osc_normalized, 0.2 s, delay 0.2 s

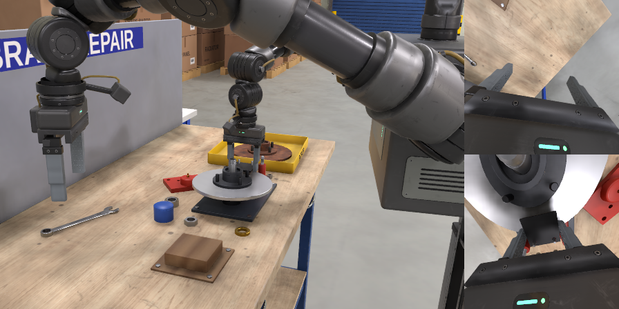R 461 -349 84, 0 -1 -100, 99 -12 0, 63. L 620 312 271, 0 0 -100, -27 96 0, 110. Base. Camera 234 946 544, 19 -93 -31, -98 -21 3

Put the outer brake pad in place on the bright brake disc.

[0.002, 0.001, -0.005, 0.004, 0.001, -0.002, -0.35, 0.000, 0.000, 0.000, 0.000, 0.000, 0.000, -1.00, 0.000, 0.000, 0.000]
